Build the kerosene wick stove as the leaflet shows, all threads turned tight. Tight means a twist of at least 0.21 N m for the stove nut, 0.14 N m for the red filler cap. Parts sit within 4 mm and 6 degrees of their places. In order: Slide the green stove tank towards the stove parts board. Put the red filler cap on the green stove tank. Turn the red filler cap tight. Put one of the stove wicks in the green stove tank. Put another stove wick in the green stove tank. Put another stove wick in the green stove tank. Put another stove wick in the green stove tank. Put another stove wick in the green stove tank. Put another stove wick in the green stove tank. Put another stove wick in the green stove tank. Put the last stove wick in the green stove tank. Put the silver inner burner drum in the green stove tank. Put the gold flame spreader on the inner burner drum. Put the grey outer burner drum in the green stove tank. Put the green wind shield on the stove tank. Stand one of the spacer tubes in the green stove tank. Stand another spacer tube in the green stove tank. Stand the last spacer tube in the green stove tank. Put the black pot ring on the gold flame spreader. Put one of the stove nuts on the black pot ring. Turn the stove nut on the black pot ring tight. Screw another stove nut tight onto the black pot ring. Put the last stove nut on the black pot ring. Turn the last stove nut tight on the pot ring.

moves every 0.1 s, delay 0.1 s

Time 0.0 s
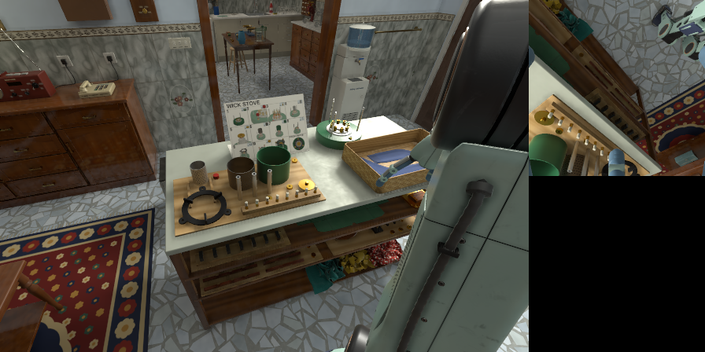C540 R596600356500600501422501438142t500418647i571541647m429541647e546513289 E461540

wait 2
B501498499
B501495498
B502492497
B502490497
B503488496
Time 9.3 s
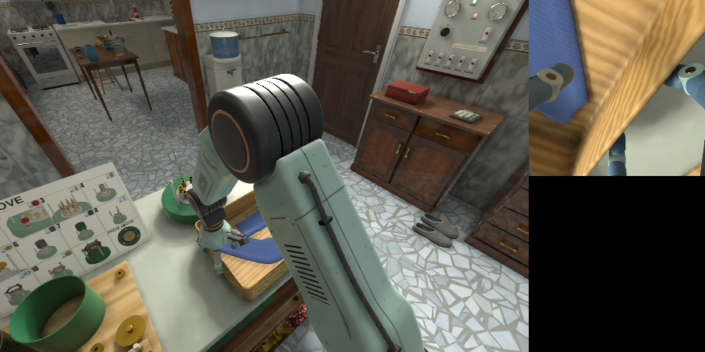C540 R467664351500600500422500437082t500451647i542524647m458524647e502533311 E461540

hold
hold
R502500501
R504500503
R505500504
R504500504
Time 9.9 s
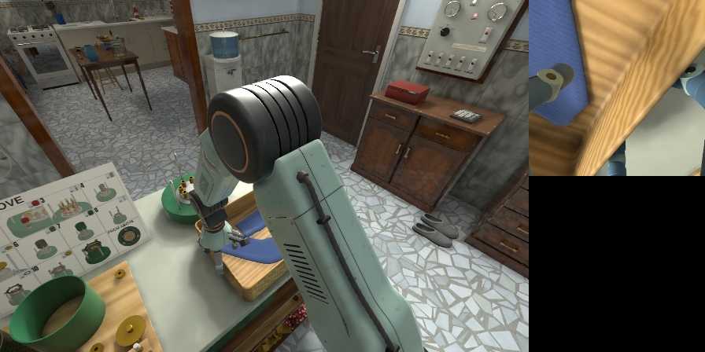C540 R468665352500600500422500437082t500451647i542525647m458525647e502533311 E461540

R505500504499500499500
R505500504m500498500
R505500504500500500500m500497500
R505500504i501498500
Rm500496500
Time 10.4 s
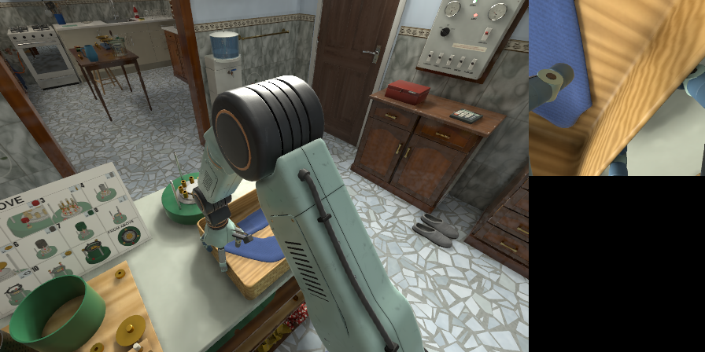C540 R471665353500600500422500437083t500451647i542526647m458527647e503533312 E461540

hold
Ri500498500m500496500
Ri500499500
Ri499500500
hold
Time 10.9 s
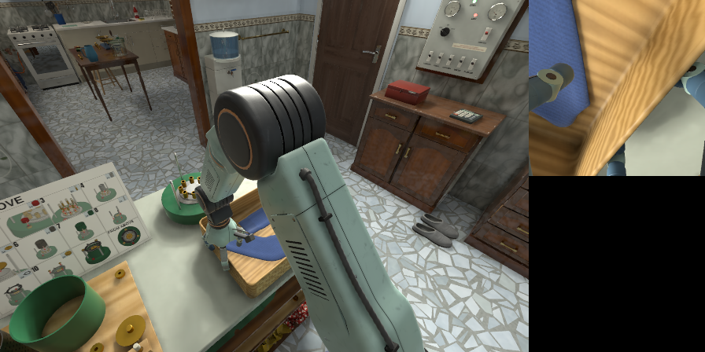C540 R471665354500600500422500437082t500451647i543524647m457524647e503533313 E461540

hold
R506500505
R513500511m501499500
R519500515m501498500
R521500517
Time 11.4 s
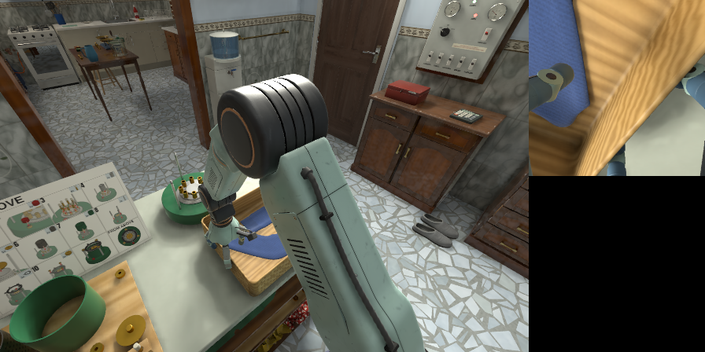C540 R475665357500600500422500437083t500451647i542525647m457525647e506533314 E461540

R522500518
R522500518
R522500518
R522500518
R522500518
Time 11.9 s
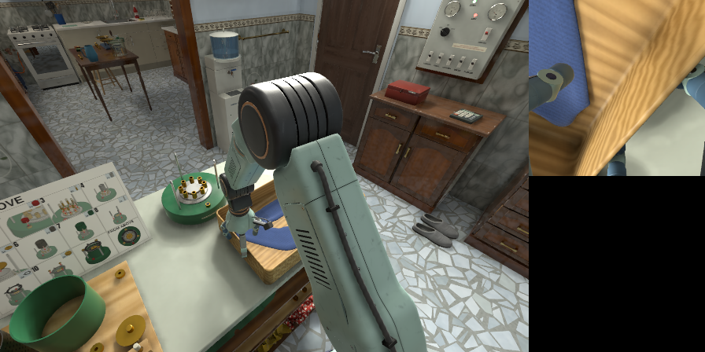C540 R486665366500600500422500437083t500451647i542525647m457525647e511534319 E461540

R521500518i501498500
R517500515
R513500511
R507500506
hold
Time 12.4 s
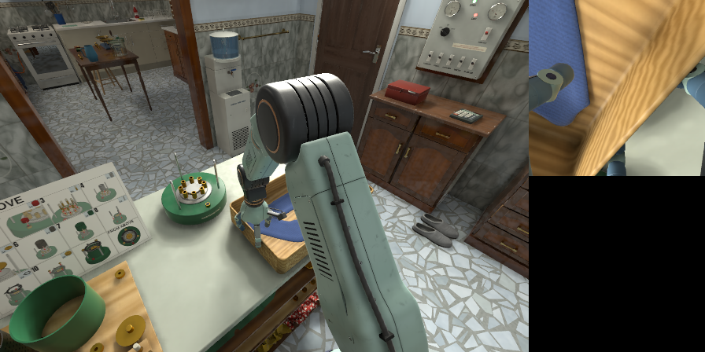C540 R495664374500600500422500437083t500451647i543525647m458524647e514535322 E461540

Ri500498500
hold
Ri499499500
Rm500500499
R498498498i499500500m500501500
R497494497
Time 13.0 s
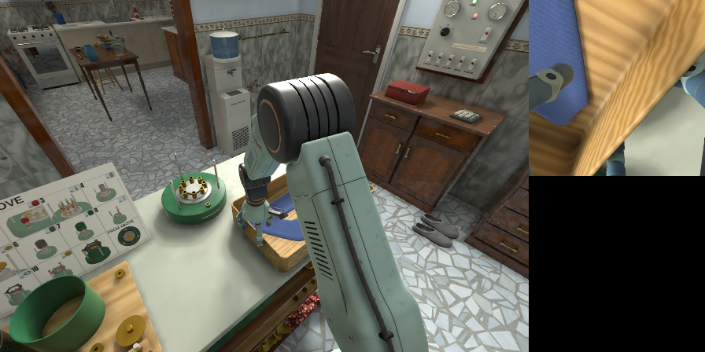C540 R496664374500600500422500437081t500451647i543524647m458523646e515535322 E461540

R498487498i500501500
R499481500
R498473502
R494467504500499500500
R485468511501496500500
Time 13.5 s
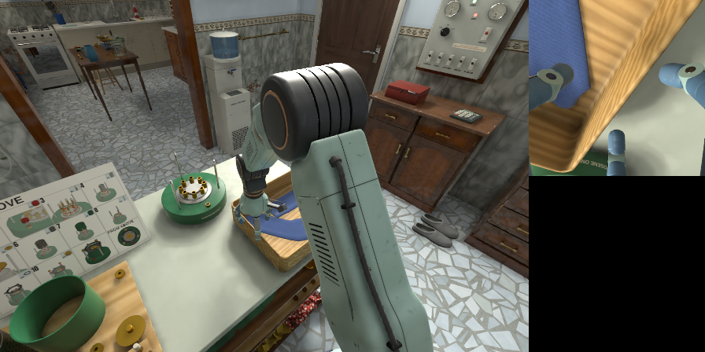C540 R494654374500600500422500437082t500451647i542524647m458524647e516531318 E461540

R475473519502493501500
R467479525502490501500
R462483529503488501500
R460485530504487501500
R461486530504488502500
